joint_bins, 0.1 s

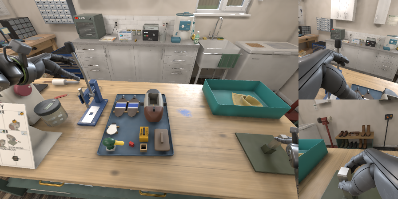R joints 1 31 19 109 1 -67 94, 516 -507 1001, 75 6 -66, 8 -100 0, 15, tips 13 22 104, 20 50 105, 8 50 105, -9 36 47, -18 36 43. L joints 57 108 -34 139 64 -49 112, 441 327 1294, 63 -48 -61, -71 -67 -20, 81, tips 13 9 104, 20 -85 105, 5 -87 105, -9 -33 55, -18 -32 51. Torso joints 797. Base. Head 10 41. Camera 134 16 1475, 74 14 -66, 18 -98 0

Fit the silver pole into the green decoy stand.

127 128 128 129 128 128 128 49 128 126 128 128 129 128 128 130 128 128 128 128 128 128 128 120 112 124 120 113 141 108 240 128 126 128 128 128 128 128 128 128 128 128 128 128 128 128 128 128 128 128 128 128
